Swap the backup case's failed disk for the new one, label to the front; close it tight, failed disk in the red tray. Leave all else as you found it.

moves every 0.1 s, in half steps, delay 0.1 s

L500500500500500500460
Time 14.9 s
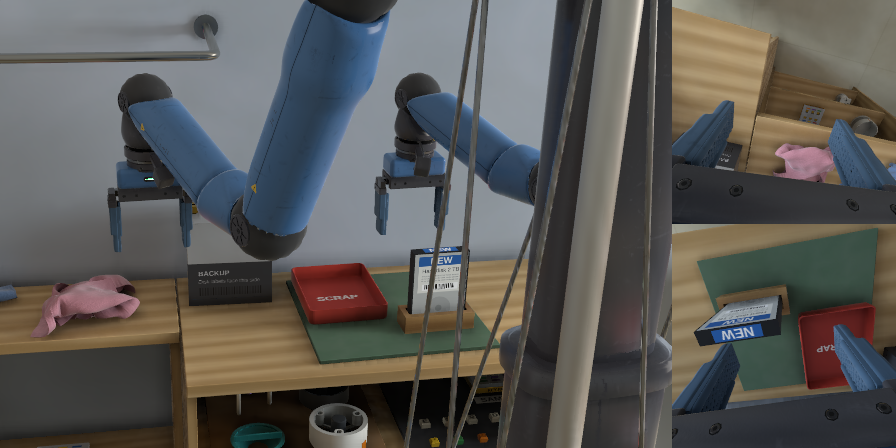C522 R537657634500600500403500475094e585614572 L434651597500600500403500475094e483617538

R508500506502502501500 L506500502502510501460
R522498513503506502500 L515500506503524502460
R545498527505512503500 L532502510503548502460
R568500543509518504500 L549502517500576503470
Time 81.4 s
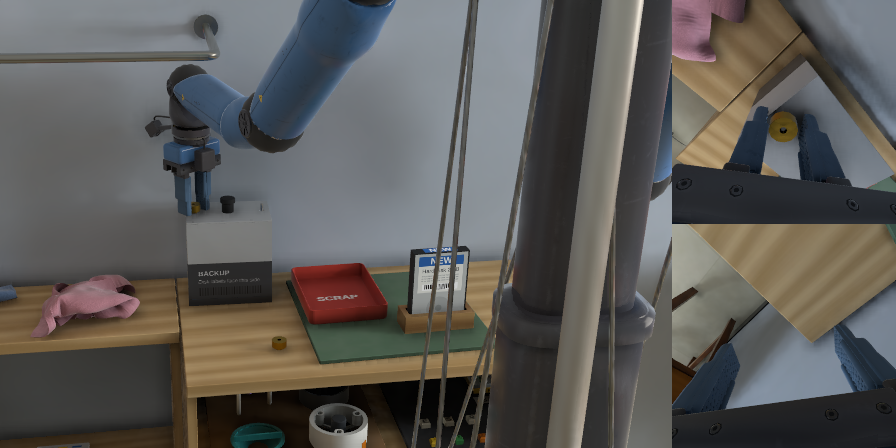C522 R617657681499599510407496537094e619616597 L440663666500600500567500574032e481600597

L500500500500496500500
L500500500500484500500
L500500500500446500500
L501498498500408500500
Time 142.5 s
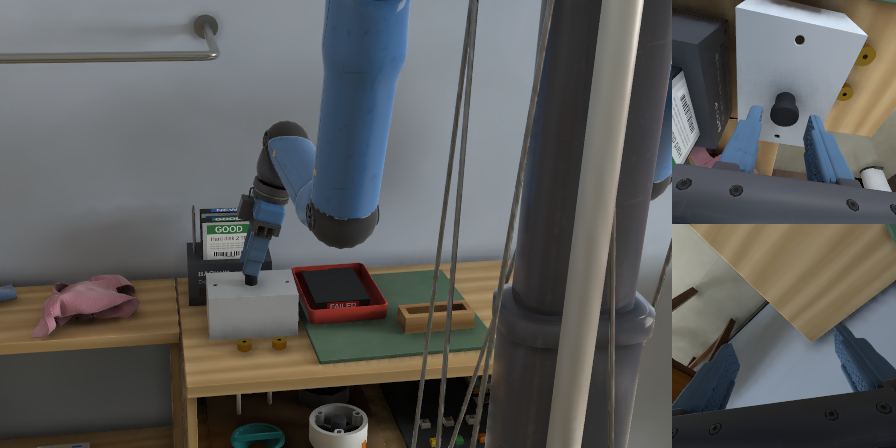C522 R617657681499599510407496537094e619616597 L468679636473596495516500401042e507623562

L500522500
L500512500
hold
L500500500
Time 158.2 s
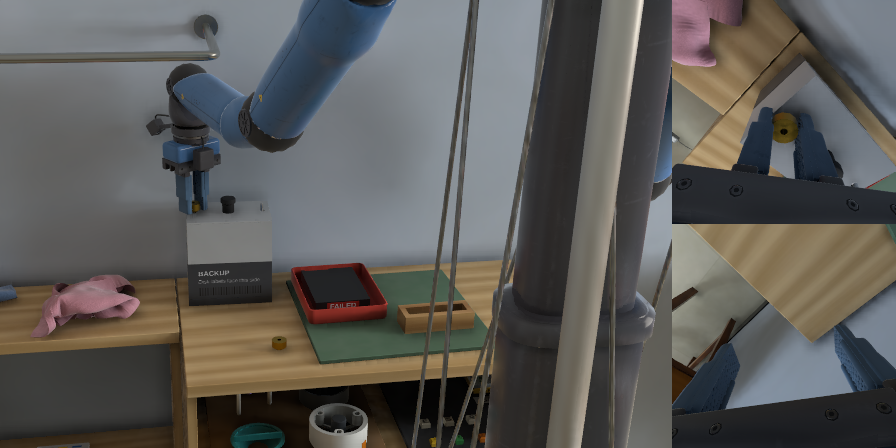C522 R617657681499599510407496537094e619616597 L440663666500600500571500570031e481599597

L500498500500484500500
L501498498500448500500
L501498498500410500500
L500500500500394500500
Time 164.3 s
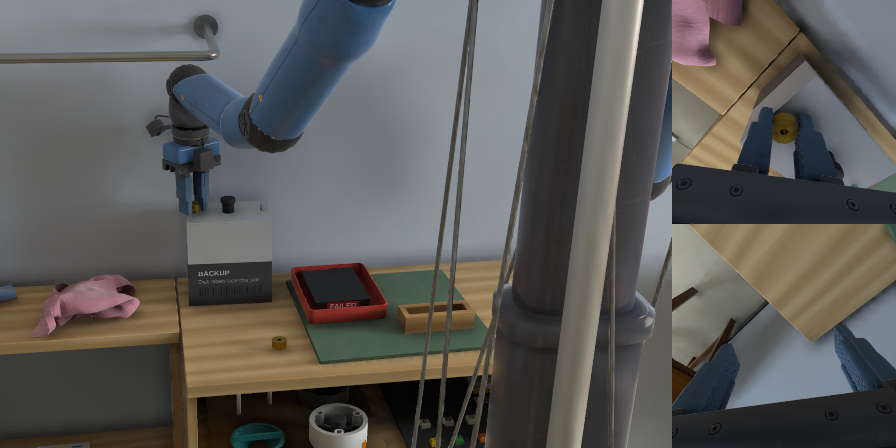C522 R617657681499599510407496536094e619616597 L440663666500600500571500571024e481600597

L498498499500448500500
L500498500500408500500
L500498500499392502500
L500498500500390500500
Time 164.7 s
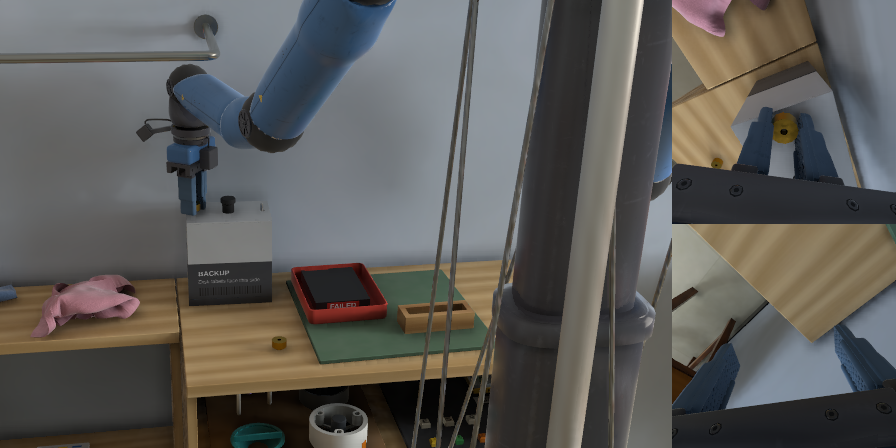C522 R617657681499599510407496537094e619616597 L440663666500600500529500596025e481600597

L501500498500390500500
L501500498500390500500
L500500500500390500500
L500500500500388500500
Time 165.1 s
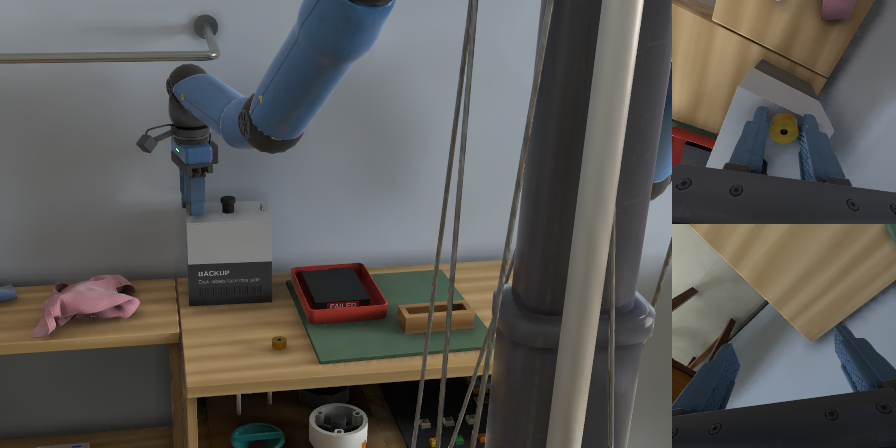C522 R617657681499599510407496536094e619616597 L440663666500600500447500585032e481600597

L501500498500390500500
L501500498500390500500
L500500500500390500500
L500498500500390500500
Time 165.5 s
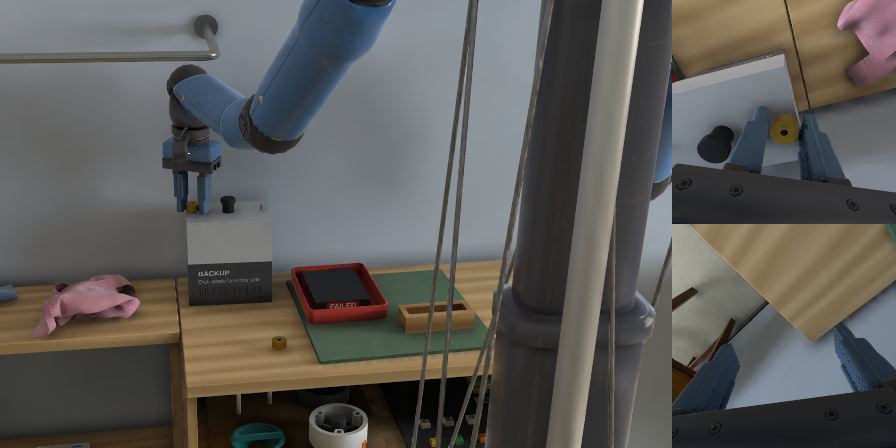C522 R617657681499599510407496537094e619616597 L440663666500600500401500516032e481600597

L500498500500390500500
L500500500500390500500
L500500500500390500500
L501498498500390500500
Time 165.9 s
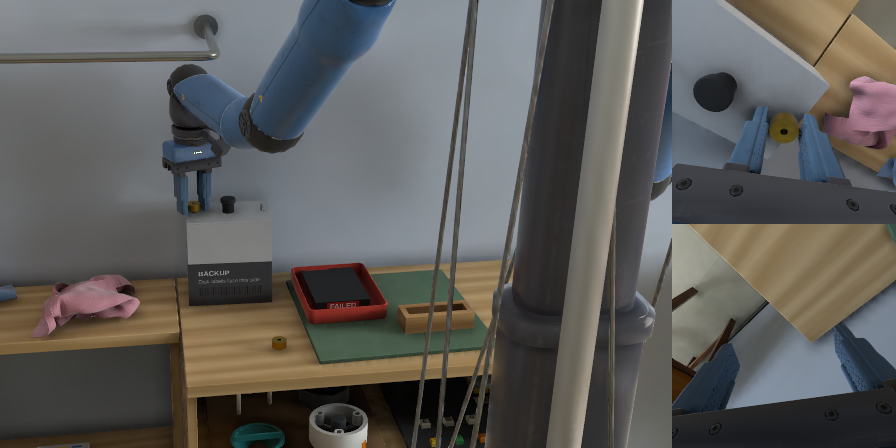C522 R617657681499599510407496537094e619616597 L440663666500600500422500437032e481600597

L501498498500388500500
L500500500500390500500
L500500500500390500500
L500500500500390500500
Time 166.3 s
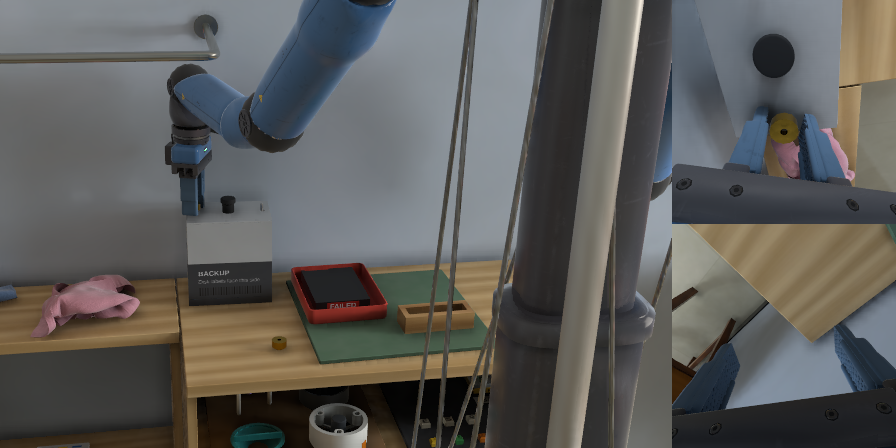C522 R617657681499599510407496537094e619616597 L440663666500600500496500400032e481600597

L500500500502390501500
L498498499502398501500
L501498498500436500500
hold
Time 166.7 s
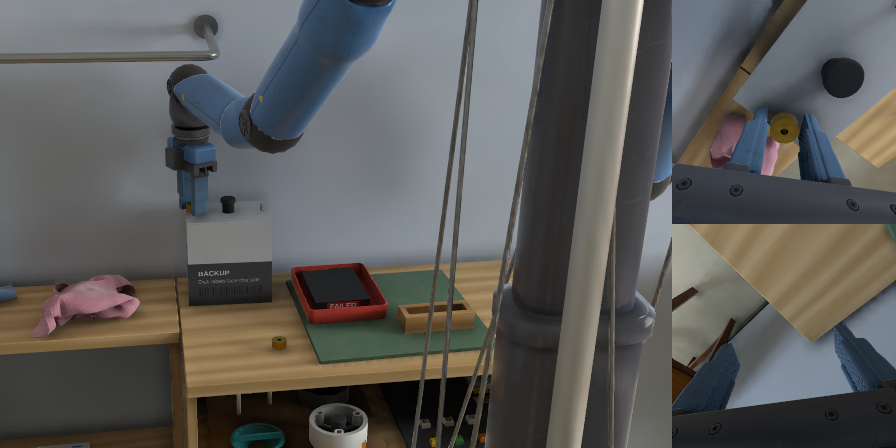C522 R617657681499599510407496537094e619616597 L440663666500600500567500426032e481600597

L500500500
L500500500500500500500
hold
L500500500500500500485
hold
L498498499500502500500
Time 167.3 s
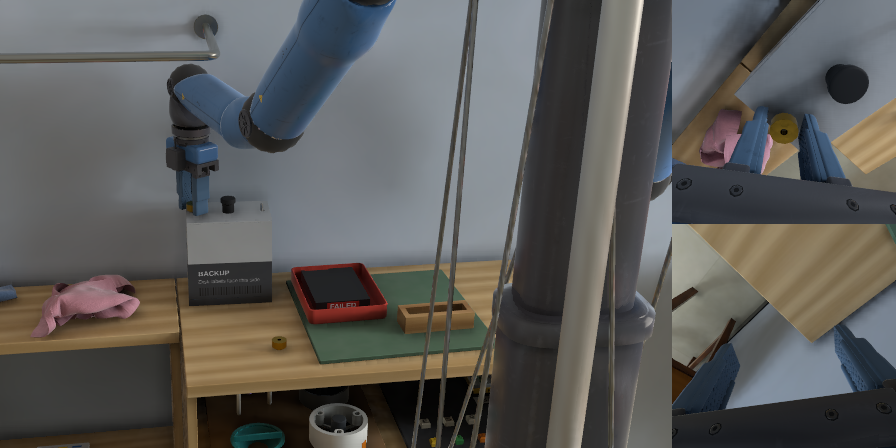C522 R617657681499599510407496537094e619616597 L440663666500600500570500429032e481600597

L501498498500506500500
L500498500500516500500
L500498500500552500500
L498498499500590500491
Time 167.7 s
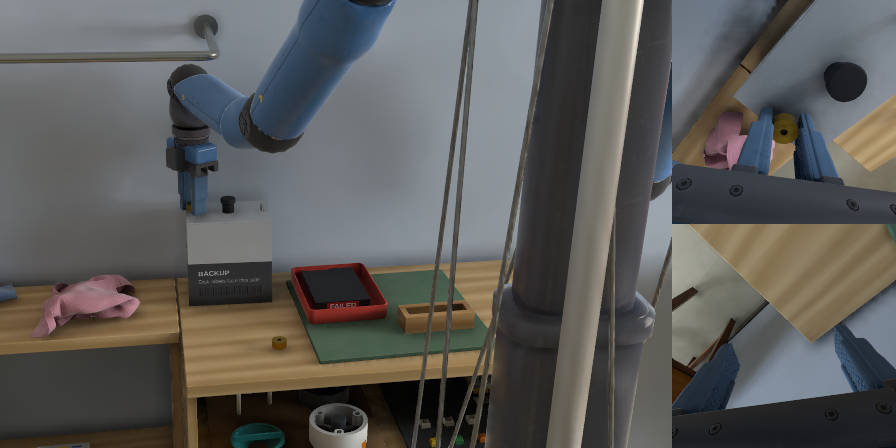C522 R617657681499599510407496537094e619616597 L440663666500600500566500425024e481600597

L498498499500608500500
L500498500500610500500
L500498500500610500500
L500498500500610500500
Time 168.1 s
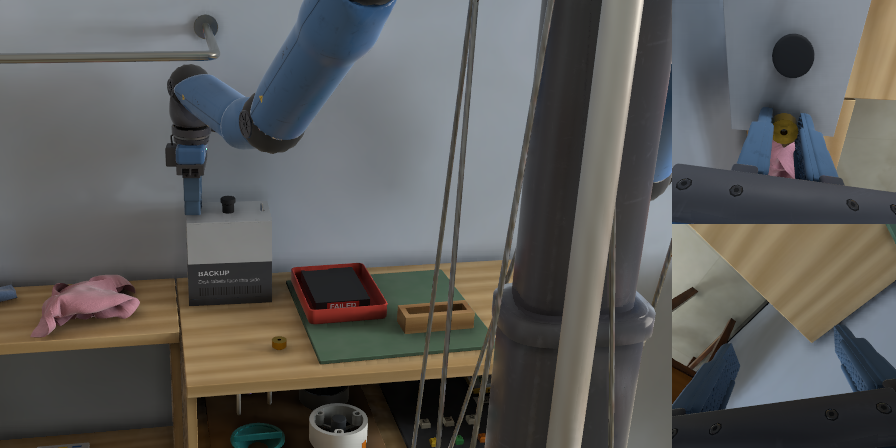C522 R617657681499599510407496537094e619616597 L440663666500600500496500400024e481600597

L498498499500612500500
L498498499500610500500
L500498500500610500500
L500498500498610499500
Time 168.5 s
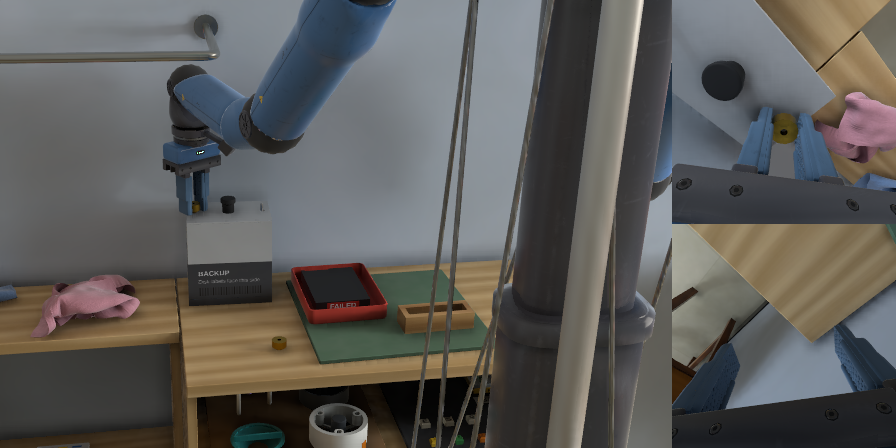C522 R617657681499599510407496537094e619616597 L440663666500600500422500437024e481600597

L500498500500610500500
L500498500500610500500
L500498500500612500500
L500498500500612500500
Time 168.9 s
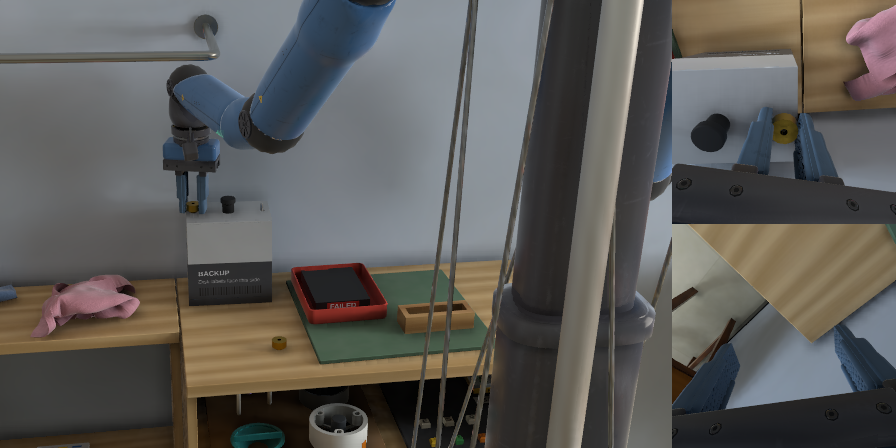C522 R617657681500599510407496537094e619616597 L440663666500600500401500517024e481600597

L500498500500610500500
L500498500500610500500
L500498500500610500500
L500498500500610500500
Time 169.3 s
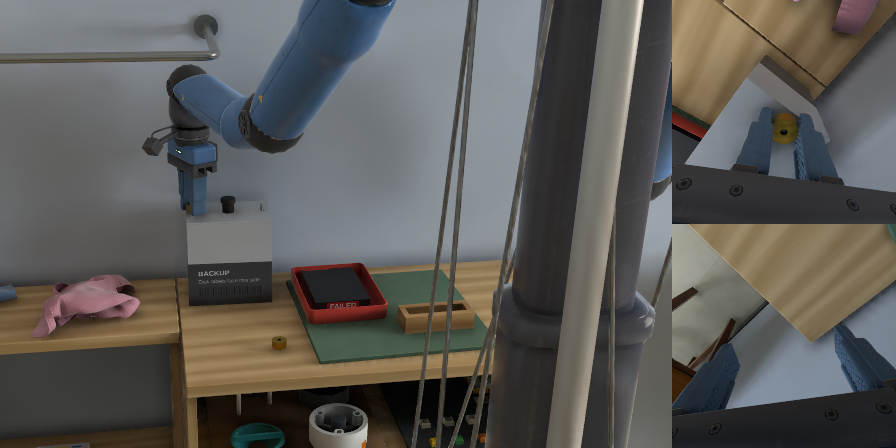C522 R617657681499599510407496537094e619616597 L440663666500600500448500585024e481600597

L500498500500610500500
L500498500500610500500
L500498500500610500500
L500498500500604500500
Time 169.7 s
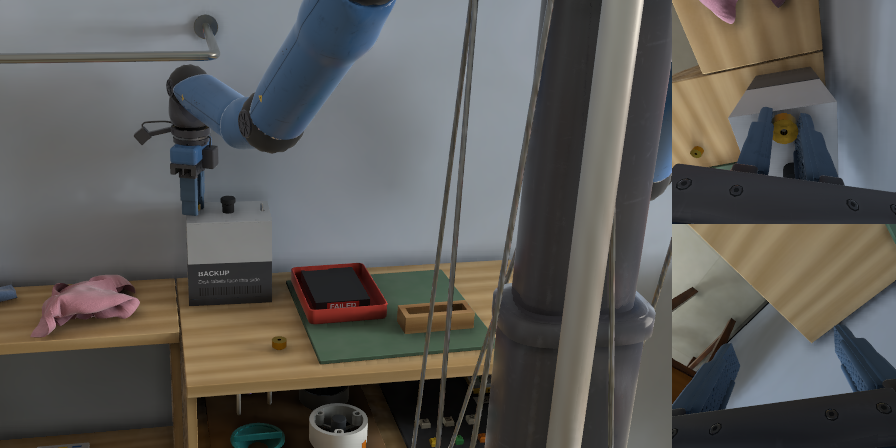C522 R617657681499599510407496537094e619616597 L440663666500600500529500596024e481600597

L500498500500564500500
L500498500500522500500
hold
hold
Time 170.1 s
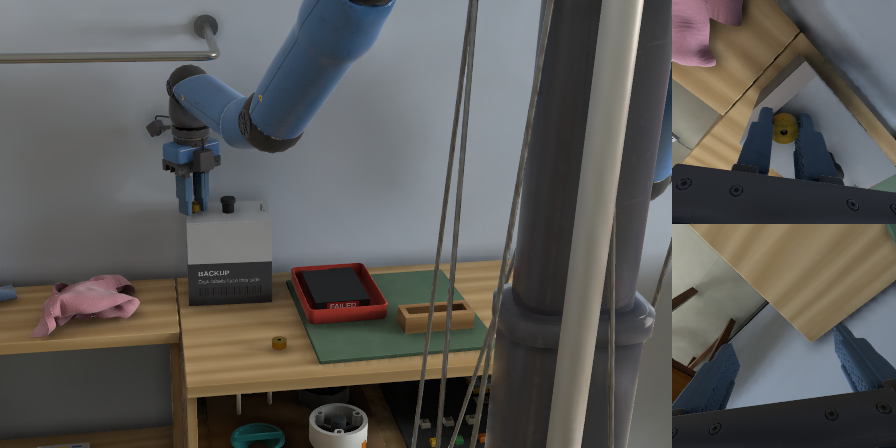C522 R617657681499599510407496537094e619616597 L440663666500600500572500570024e481600597

L500498500500498500510
L500498500500498500508
L500498500500494500500
L500498500500484500500
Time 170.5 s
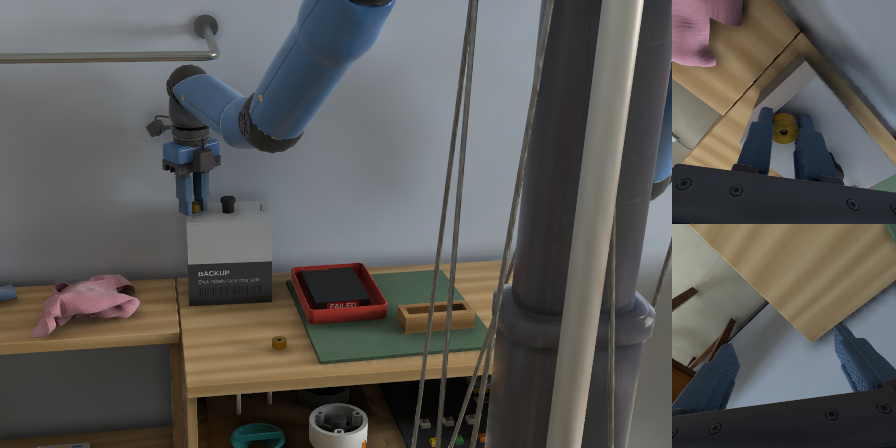C522 R617657681499599510407496537094e619616597 L440663666500600500571500571031e481600597

L501500498500448500500
L501500498500410500500
L501500498500392500500
L501500498500390500500
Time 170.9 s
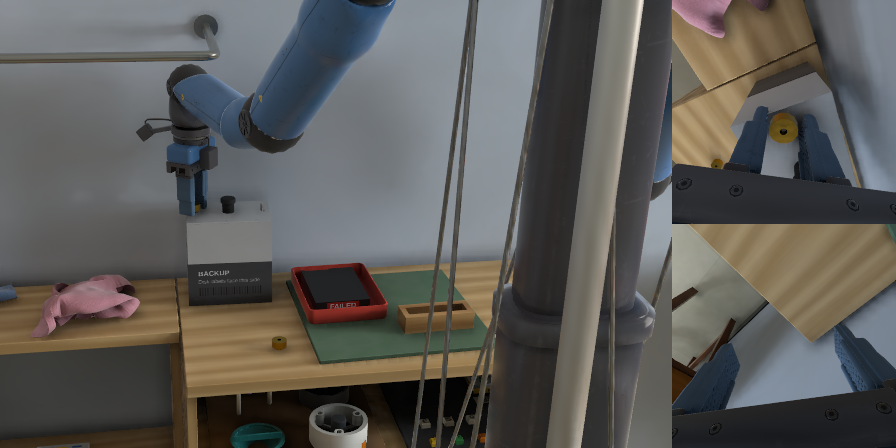C522 R617657681499599510407496537094e619616597 L440663666500600500529500596032e481600597

L500500500500390500500
L500500500500388500500
L500500500500390500500
L501500498500390500500
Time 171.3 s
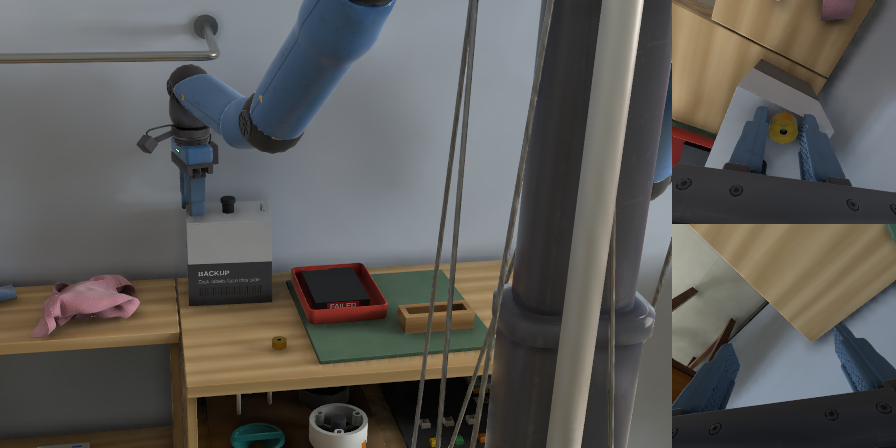C522 R617657681499599510407496537094e619616597 L440663666500600500447500585032e481600597

L498498499500390500500
L500498500500390500500
L500498500500390500500
L501500498500390500500
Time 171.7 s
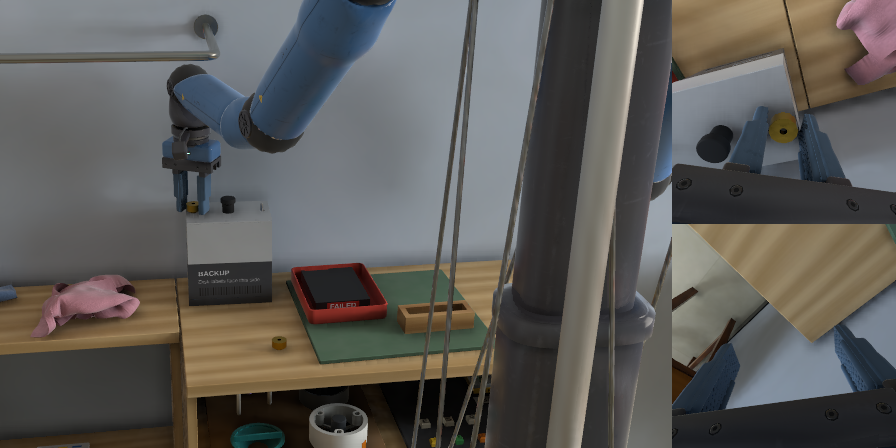C522 R617657681499599510407496537094e619616597 L440663666500600500401500517032e481600597

L501500498500390500500
L500500500500388500500
L500500500500388500500
L500498500500390500500
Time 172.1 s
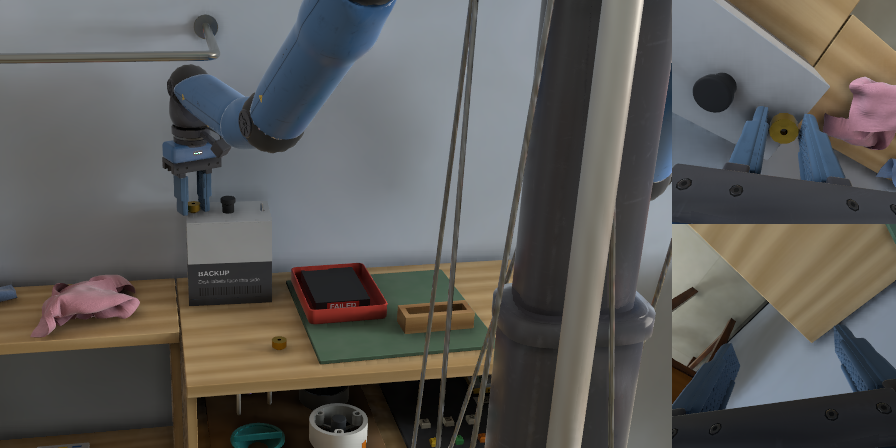C522 R617657681499599510407496537094e619616597 L440663666500600500423500437032e481600597

L500498500500390500500
L500500500502390501500
L501500498502390501500
L501500498500390500500
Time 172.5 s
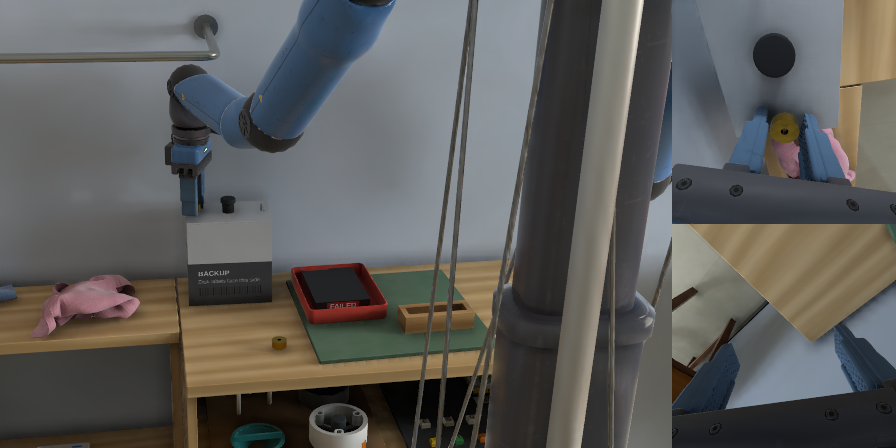C522 R617657681499599510407496537094e619616597 L440663666499600500496500400032e481600597

L500498500500390500500
L500498500500398500500
L500500500500436500500
L498500499500478500500
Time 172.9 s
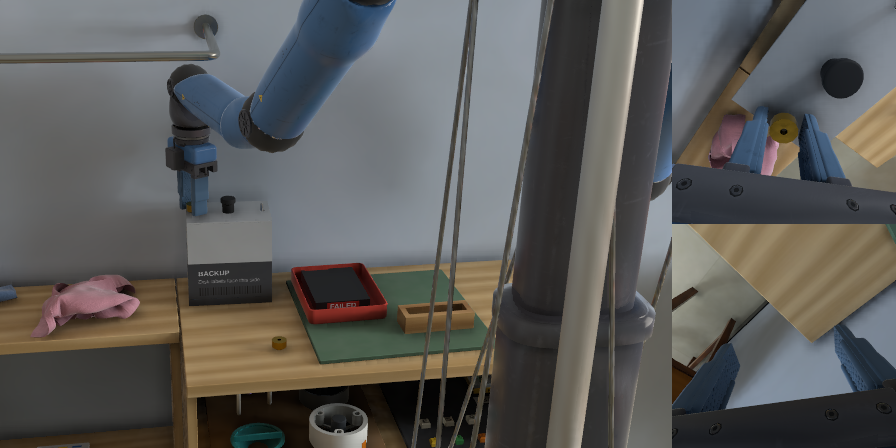C522 R617657681499599510407496537094e619616597 L440663666500600500567500426032e481599597

hold
hold
L502498501500500500485
L502498501500502500500
L500498500500506500500
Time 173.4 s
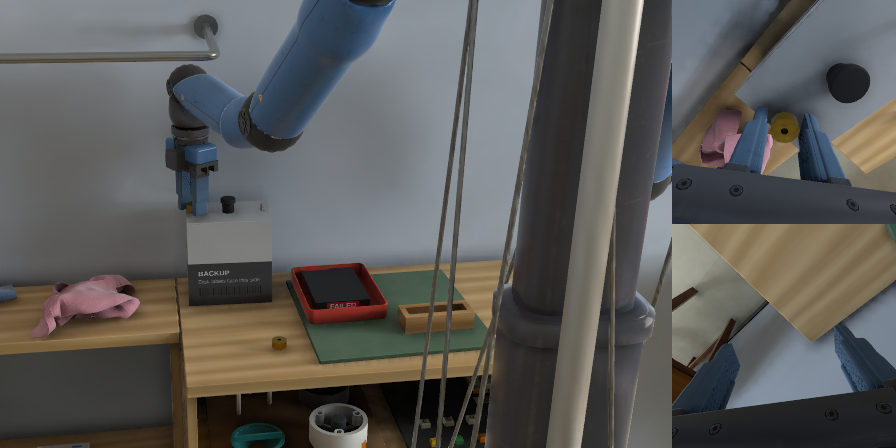C522 R617657681499599510407496537094e619616597 L440663666500600500570500429032e481599597

L501500498500516500500
L501500498500552500500
L500500500500590500500
L500500500501608498500
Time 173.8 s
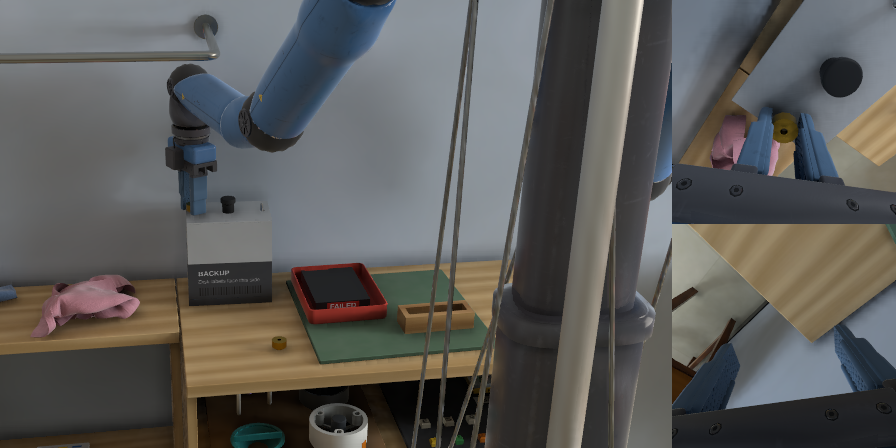C522 R617657681499599510407496537094e619616597 L440663666500600499555500416024e481599597

L500500500501612498491
L500500500500610500500
L500500500500610500500
L500500500500610500500
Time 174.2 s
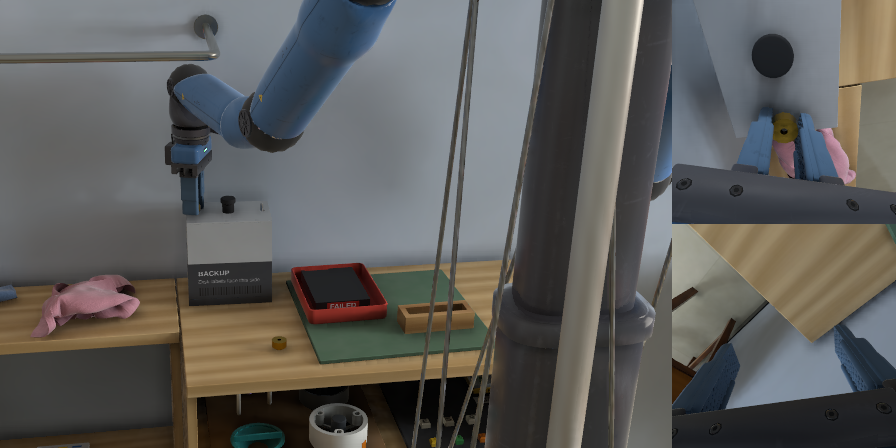C522 R617657681499599510407496537094e619616597 L440663666500600500475500403024e481599597

L500500500500612500500
L500500500500612500500
L500500500500610500500
L500500500500610500500
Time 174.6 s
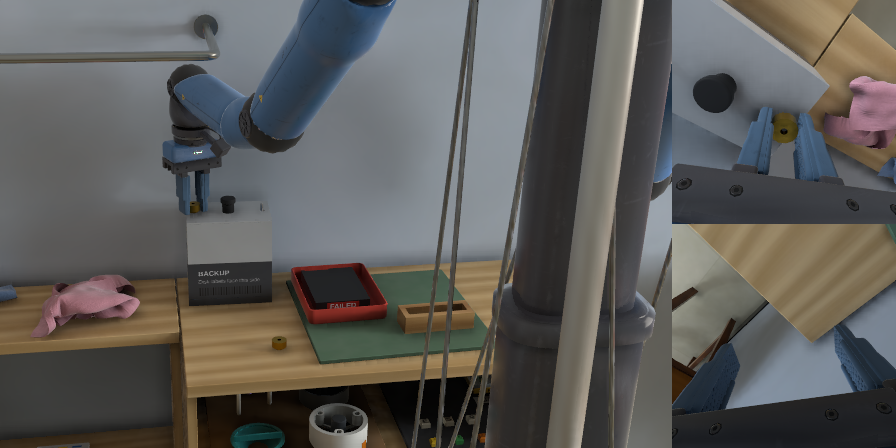C522 R617657681499599510407496537094e619616597 L440663666500600500411500455024e481600597

L500500500500610500500
L500500500500612500500
L500500500500610500500
L500500500498610499500
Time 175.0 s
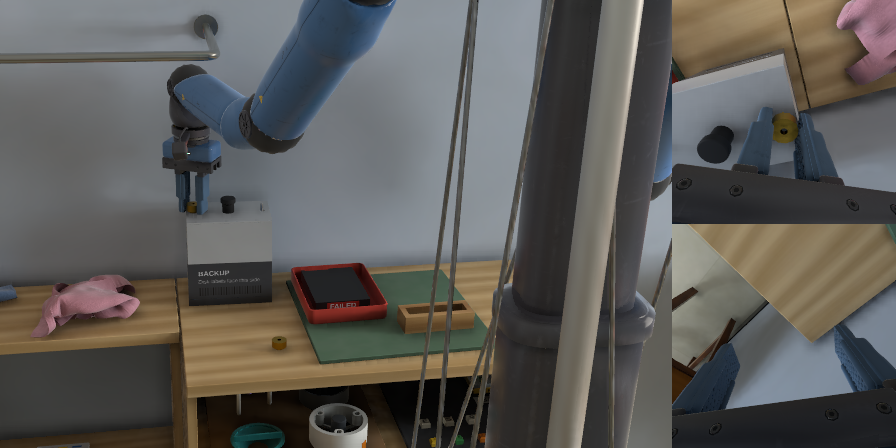C522 R617657681499599510407496537094e619616597 L440663666500600500407499538024e481600597

L500500500498610499500
L500500500500610500500
L500500500500612500500
L500500500500610500500
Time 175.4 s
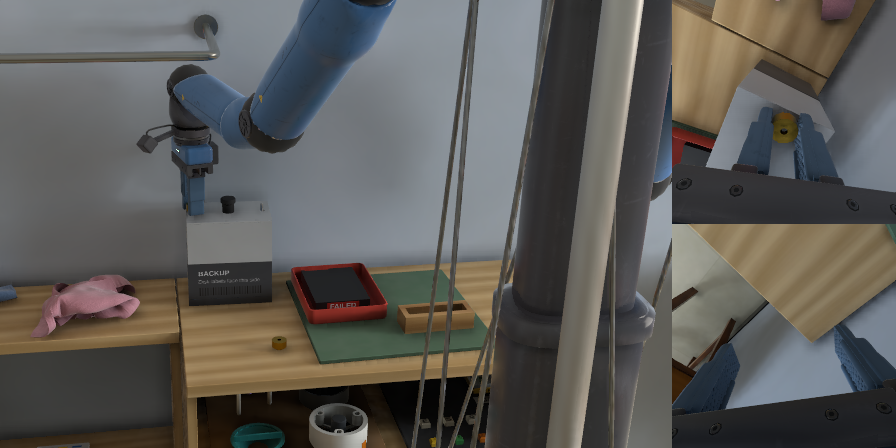C522 R617657681499599510407496537094e619616597 L440663666500600500467500594024e481600597

L500500500500610500500
L500500500500610500500
L500500500500604500500
L500500500500564500500
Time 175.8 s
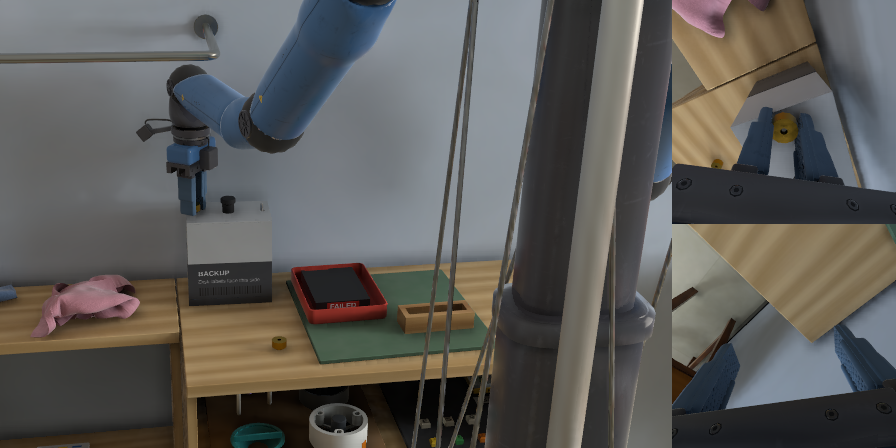C522 R617657681499599510407496537094e619616597 L440663666500600500549500587024e481600597

L500500500500522500500
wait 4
L500502500
hold
hold
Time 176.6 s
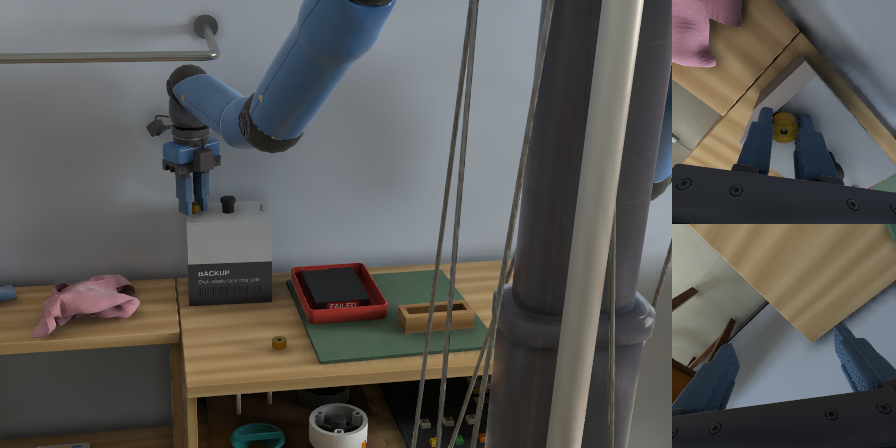C522 R617657681499599510407496537094e619616597 L440663666500600500572500570024e481600597

L500502500500500500510
L500502500500498500508
L500502500500494500500
L500502500500484500500
L500500500500448500500
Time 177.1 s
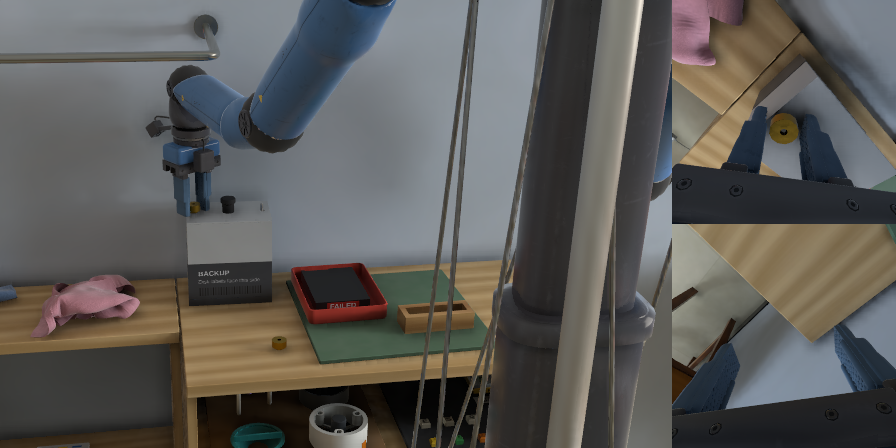C522 R617657681499599510407496537094e619616597 L440663666500600500569500572033e481600597

L500498500500410500500
L500498500500394500500
L500498500500390500500
L500500500500388500500
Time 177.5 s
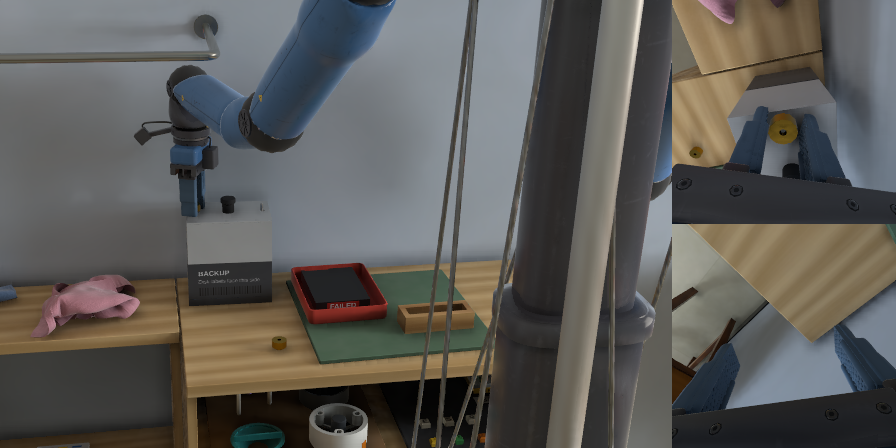C522 R617657681499599510407496537094e619616597 L440663666500600500509500600032e481600597

L500500500500388500500
L501500498500390500500
L501498498500390500500
L500498500500390500500
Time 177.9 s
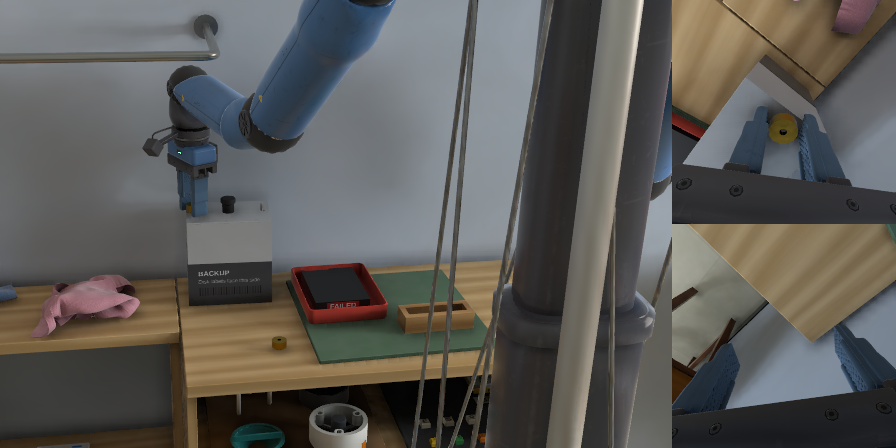C522 R617657681499599510407496537094e619616597 L440663666500600500430500572032e481600597

L500500500500390500500
L500500500500390500500
L500500500500390500500
L500498500500390500500
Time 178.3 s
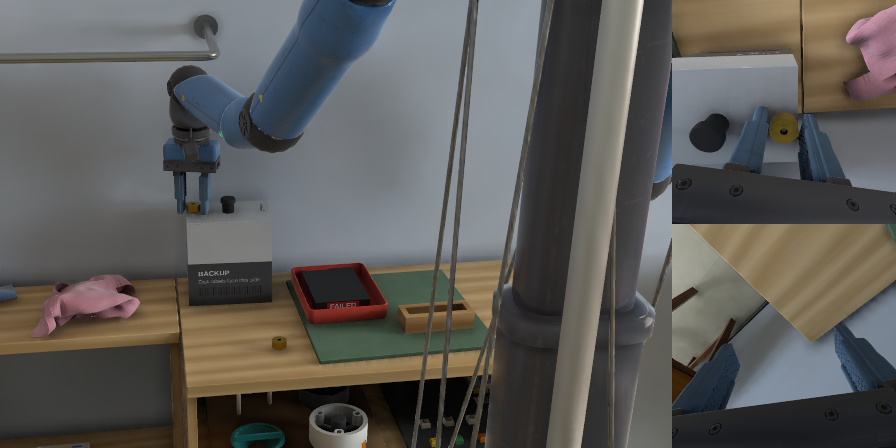C522 R617657681499599510407496537094e619616597 L440663666500600500400500496032e481600597

L501498498500388500500
L501500498500388500500
L500500500500390500500
L500498500500390500500
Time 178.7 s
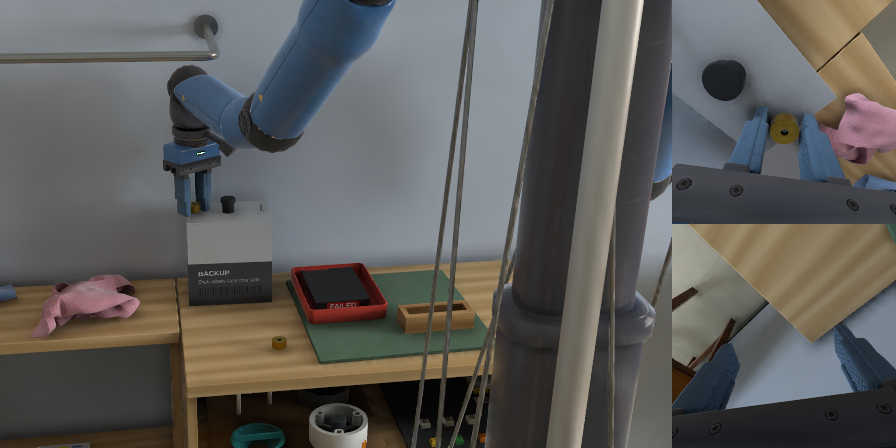C522 R617657681499599510407496537094e619616597 L440663666500600500438500422032e481599597

L500498500500390500500
L500500500502390501500
L500500500502390501500
L501500498500390500500
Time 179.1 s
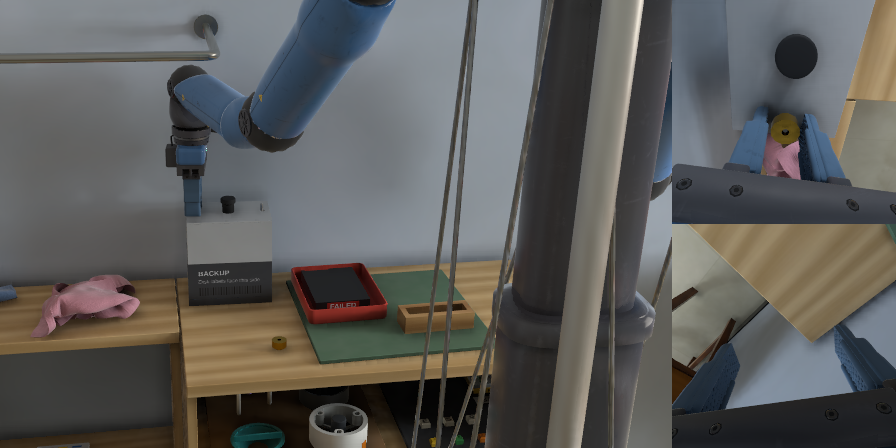C522 R617657681499599510407496537094e619616597 L440663666500600500518500402032e481599597

L500498500500398500500
L500498500500436500500
hold
hold
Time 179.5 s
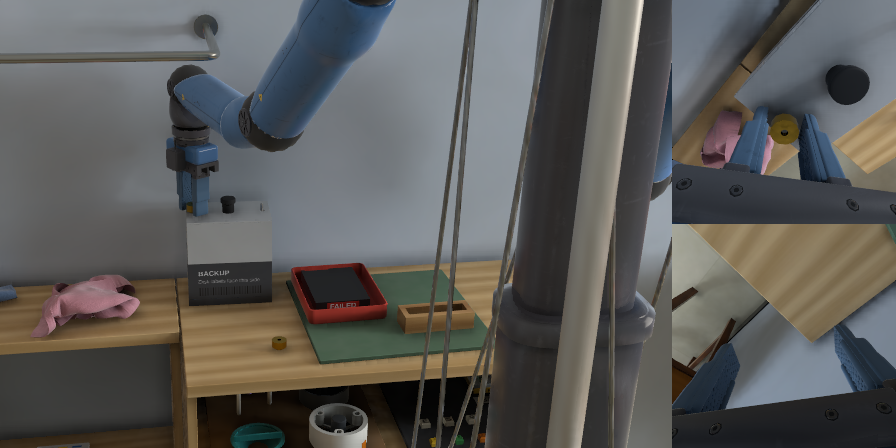C522 R617657681499599510407496537094e619616597 L440663666500600500570500429032e481599597

hold
L499500497500500500485
L499500497500502500500
L500498500500506500500
L500498500500516500500
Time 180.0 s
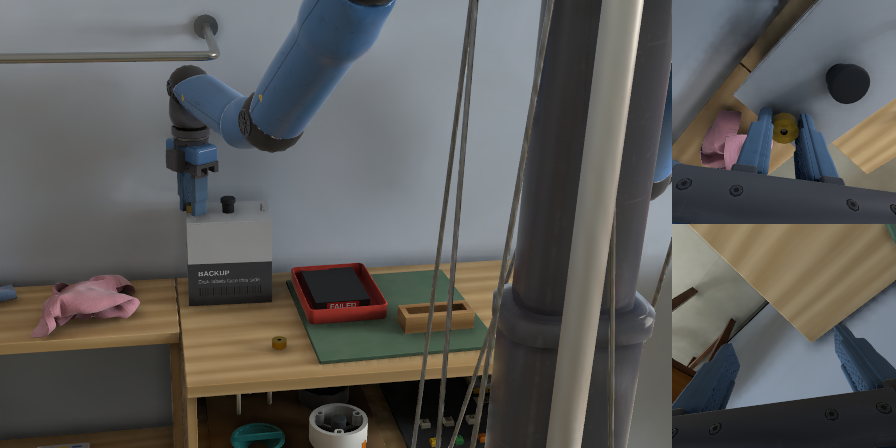C522 R617657681499599510407496537094e619616597 L440663666500600500569500428025e481599597

L500498500500552500500
L500498500500590500491
L500498500500608500500
L500498500500610500500
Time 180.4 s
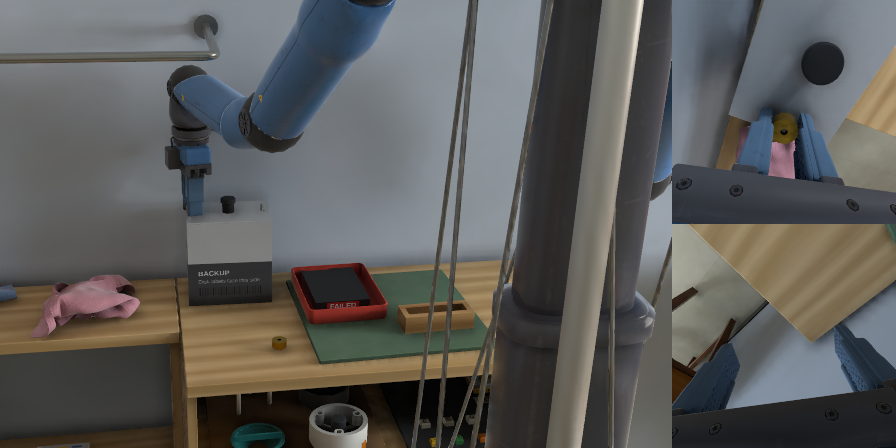C522 R617657681500599510407496537094e619616597 L440663666500600500527500404024e481600597

L500498500500610500500
L500498500500610500500
L500498500500610500500
L500498500500610500500
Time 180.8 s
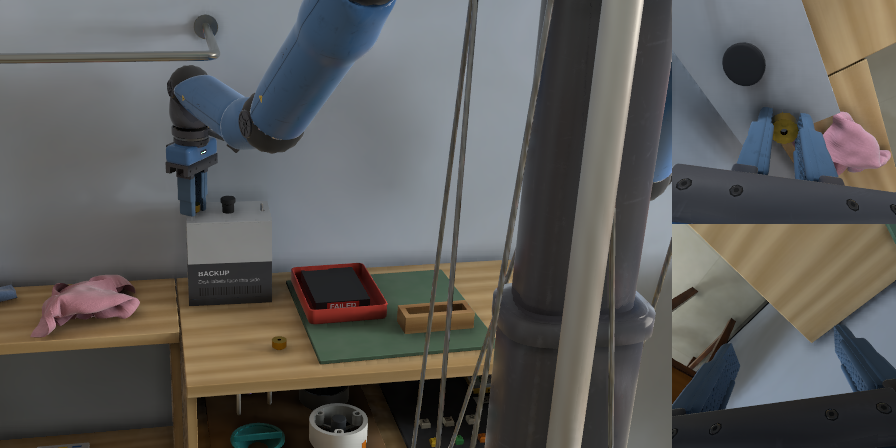C522 R617657681499599510407496537094e619616597 L440663666499600500446500416024e481600597

L500498500500610500500
L500498500498610499500
L500498500498612499500
L500498500500612500500
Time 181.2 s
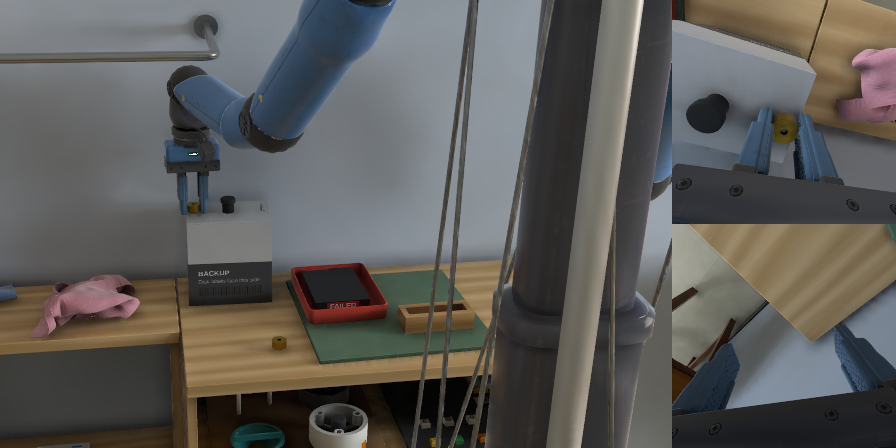C522 R617657681499599510407496537094e619616597 L440663666500600500401500485024e481600597

L500498500500610500500
L500498500500610500500
L500498500500610500500
L500498500500610500500
